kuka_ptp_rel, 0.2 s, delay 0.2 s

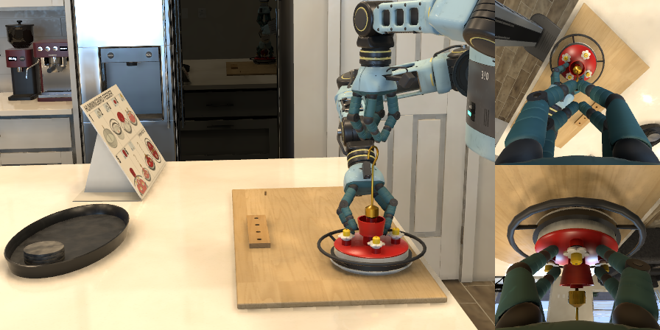R joints 77 28 -97 111 79 -45 -97, 371 94 77, 0 62 -79, -100 0 0, 52, tips 19 -34 131, 19 34 131, -19 34 131, -19 -34 131. L joints 134 42 -110 117 -57 86 104, 372 127 278, 0 0 -100, 81 58 0, 0, tips 19 5 130, 19 -8 130, -19 -4 131, -19 9 130. Torso joints 782. Base. Camera 664 1528 567, -3 -97 -24, -100 4 -2

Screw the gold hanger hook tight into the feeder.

R: GRIP(51.4)
L: PTP_REL {A1 -1.15, A2 0.18, A3 -0.84, A4 1.09, A5 -1.58, A6 -1.50, A7 0.54}
